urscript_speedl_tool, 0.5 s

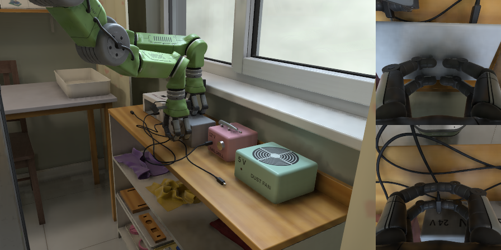R -36 406 1011, 1 100 0, -49 1 87, 0, tips 18 -6 130, 18 4 129, -18 12 130, -18 -11 130. L 25 358 1144, 1 100 1, -48 0 88, 8, tips 18 13 126, 18 -11 126, -18 -11 126, -18 11 126. Base. Camera 436, 0 33 94, 100 -1 0

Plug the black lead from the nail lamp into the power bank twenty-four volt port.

speedl(in_tool([-0.027, 0.001, -0.004, -0.01, 0.00, 0.01]), a=5) # right
rq_move(255) # right
set_thumb([0.000, 0.000, 0.000]) # right
set_index([0.000, 0.000, 0.000]) # right
set_middle([0.000, -0.001, -0.002]) # right
set_ring([0.000, 0.000, 0.000]) # right
speedl(in_tool([0.000, 0.000, 0.000, 0.00, 0.00, 0.00]), a=5) # left
rq_move(219) # left
set_thumb([0.000, 0.000, 0.000]) # left
set_index([0.000, -0.002, 0.000]) # left
set_middle([0.000, 0.000, 0.000]) # left
set_ring([0.000, 0.002, 0.001]) # left
set_base([0.000, 0.000, 0.000])
